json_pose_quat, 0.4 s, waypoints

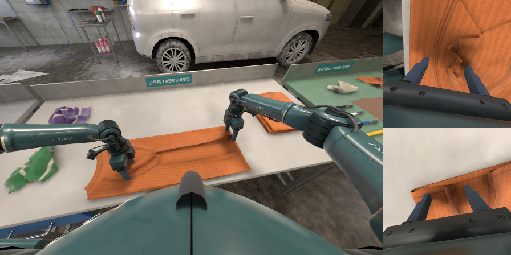R 551 -201 854, -13 -2 -99, -98 -18 13, 71. L 357 263 855, -15 -2 -99, 97 18 -16, 76. Base. Head 0 48. Camera 108 0 1391, 67 0 -74, 0 -100 0
{"right": {"position": [0.551, -0.201, 0.854], "rotation": [0.048, 0.767, -0.639, -0.044], "gripper": 0.071}, "left": {"position": [0.357, 0.263, 0.855], "rotation": [0.052, -0.638, -0.766, 0.059], "gripper": 0.076}, "base": [0.000, 0.000, 0.000], "head": [0.000, 0.837]}

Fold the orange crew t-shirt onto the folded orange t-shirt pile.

{"right": {"position": [0.514, -0.209, 0.854], "rotation": [0.060, 0.766, -0.638, -0.053], "gripper": 0.068}, "left": {"position": [0.315, 0.247, 0.855], "rotation": [0.057, -0.638, -0.765, 0.063], "gripper": 0.075}, "head": [-0.003, 0.836]}
